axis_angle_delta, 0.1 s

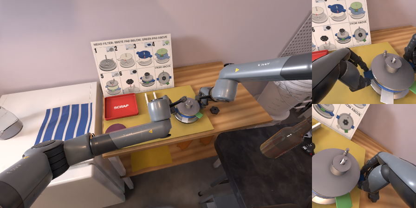R 577 -277 64, 0 0 -100, 99 -12 0, 12, tips 16 29 123, 25 63 125, 6 52 121, -14 42 57. L 555 -127 63, 7 -50 -86, -96 -27 7, 10, tips 17 -26 124, 25 -60 125, 6 -45 64, -14 -43 56. Base. Head -5 50. Camera 127 -7 628, 64 -6 -77, -9 -100 0

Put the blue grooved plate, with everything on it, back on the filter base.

right position: 0.0 0.0 0.0; rotation: -0.66 -0.49 0.57 0.1; gripper: 0.0; thumb: 0.3 1.7 -0.5; index: -0.1 -1.4 -0.5; middle: 0.0 -0.1 0.0; ring: 0.0 0.0 0.0
left position: 0.0 0.0 0.0; rotation: 0.10 0.00 -0.99 0.2; gripper: 4.3; thumb: 0.0 2.8 0.1; index: 0.3 -3.2 0.2; middle: 0.0 0.1 0.7; ring: 0.0 0.1 0.5
base: 0.0 0.0 0.0
head: 0.0 -0.1
